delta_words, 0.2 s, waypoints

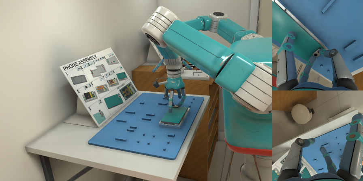R 159 354 1245, 1 100 0, -9 0 -100, 22, tips 0 -18 123, 96 0 108, 0 18 123, -96 0 109. L 136 429 995, 0 100 0, -91 0 41, 16, tips 0 14 123, 76 0 122, 0 -16 124, -78 0 121. Base. Camera 480, -3 33 94, 100 9 0

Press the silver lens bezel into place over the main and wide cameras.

R right 0t500500500i500500500m500499500r500500500 L left 1 down 2 tipaway 0 close 15t500494497i503500499m500508496r498500499 B500500500
